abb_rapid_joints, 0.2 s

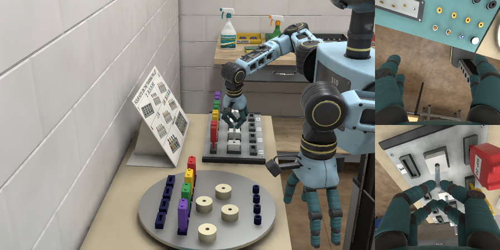R joints 83 109 -104 133 70 -86 57, 254 -450 124, -13 -21 -97, 86 -51 0, 4, tips 19 -10 131, 19 11 131, -19 5 130, -19 -6 130. L joints 25 109 -12 110 -69 96 -75, 358 442 338, 0 0 -100, 0 -100 0, 112, tips 19 66 131, 19 -66 131, -19 -66 131, -19 66 131. Torso joints 797. Base. Camera 688 1088 843, -14 -90 -42, -99 16 -2
T_ROB_R: MoveAbsJ [83.4,109.1,-103.7,133.0,70.1,-85.7,57.4], vmax, fine, tool0;
T_ROB_R: g_MoveTo 4.0;
T_ROB_R: Set_thumb [18.6,-9.6,131.0];
T_ROB_R: Set_index [18.6,10.6,130.6];
T_ROB_R: Set_middle [-18.6,5.5,129.9];
T_ROB_R: Set_ring [-18.6,-5.6,130.0];
T_ROB_L: MoveAbsJ [24.5,109.3,-12.1,110.4,-68.6,96.2,-74.6], vmax, fine, tool0;
T_ROB_L: g_MoveTo 111.7;
T_ROB_L: Set_thumb [18.6,66.1,131.0];
T_ROB_L: Set_index [18.6,-66.1,131.0];
T_ROB_L: Set_middle [-18.6,-66.1,131.0];
T_ROB_L: Set_ring [-18.6,66.1,131.0];
Set_torso [796.9];
Set_base [0.0,0.0,0.0];

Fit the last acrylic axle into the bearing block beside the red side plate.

T_ROB_R: MoveAbsJ [83.3,108.9,-103.8,133.0,70.0,-85.6,57.6], vmax, fine, tool0;
T_ROB_R: g_MoveTo 0.0;
T_ROB_R: Set_thumb [18.6,0.7,126.8];
T_ROB_R: Set_index [18.6,-7.0,121.9];
T_ROB_R: Set_middle [-18.6,-7.4,123.3];
T_ROB_R: Set_ring [-18.6,7.9,123.4];
